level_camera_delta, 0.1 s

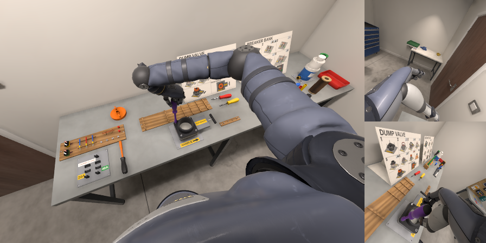R -35 498 424, 3 100 -1, 89 -2 46, 20, tips 13 27 124, 25 64 125, 6 60 125, -10 43 56, -22 42 51. L -506 152 99, -65 54 53, 63 0 78, 96, tips 15 12 123, 21 -106 124, 4 -106 125, -13 -107 122, -28 -104 102. Base. Head -22 57. Camera 1614, 0 84 54, 100 0 0

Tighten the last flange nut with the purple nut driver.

R502497503501474501485t504523493i497482494m500493497r500500500l501499500 L502500500500500500500 B500500500 E501499
